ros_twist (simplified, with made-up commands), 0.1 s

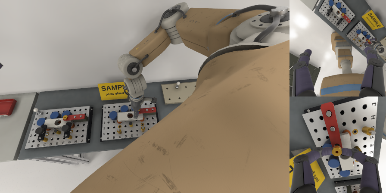R 271 -244 83, 0 -1 -100, -53 85 0, 16, tips 0 -19 130, 0 14 130. L 403 77 527, 0 0 -100, 0 -100 0, 126, tips 0 75 146, 0 -74 147. Base. Head -49 60. Camera 60 -52 722, 33 -37 -87, -75 -66 0

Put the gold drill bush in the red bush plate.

right_twist: {linear: {x: -0.001, y: -0.004, z: -0.008}, angular: {x: 0.00, y: 0.00, z: 0.00}}
right_gripper: {position: 0.002}
right_thumb: {thumb_x: 0.000, thumb_y: 0.000, thumb_z: 0.000}
right_index: {index_x: 0.000, index_y: 0.000, index_z: 0.000}
left_twist: {linear: {x: 0.000, y: 0.000, z: 0.000}, angular: {x: 0.00, y: 0.00, z: 0.00}}
left_gripper: {position: 0.126}
left_thumb: {thumb_x: 0.000, thumb_y: 0.000, thumb_z: 0.000}
left_index: {index_x: 0.000, index_y: 0.000, index_z: 0.000}
cmd_vel: {linear: {x: 0.000, y: 0.000}, angular: {z: 0.00}}
head: {pan: 0.00, tilt: 0.00}
